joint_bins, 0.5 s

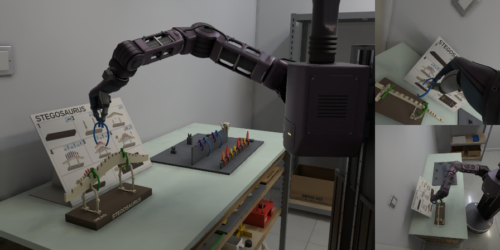R joints 118 15 -121 75 83 -71 87, 632 -80 269, 2 0 -100, 88 -47 2, 0, tips 13 31 105, 13 48 105, 6 38 54, -8 35 49, -18 35 44. Torso joints 666. Base. Camera 342 908 474, 4 -97 -22, -100 -4 0

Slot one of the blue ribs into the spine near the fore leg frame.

105 108 122 128 112 136 160 1 129 128 128 128 128 128 128 128 128 128 129 127 128 128 128 128 128 128 128
